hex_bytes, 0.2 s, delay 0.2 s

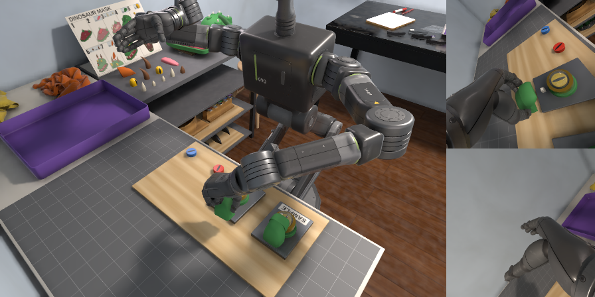R -220 298 761, -4 10 -99, -100 1 4, 96, tips 15 -12 123, 21 106 124, 4 106 125, -13 107 122, -28 104 102. L -13 640 497, 0 100 0, 84 0 -55, 41, tips 15 -16 124, 24 -73 125, 6 -71 125, -9 -41 57, -21 -40 52. Base. Camera 733, -1 67 75, 100 2 0

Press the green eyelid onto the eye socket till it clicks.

7FE8038048008008000008008008008008008008008008008008008008008008008897AE83F7FC7F4894BA97FE80C8008008008008008008008008008007F87EA7EC800800800
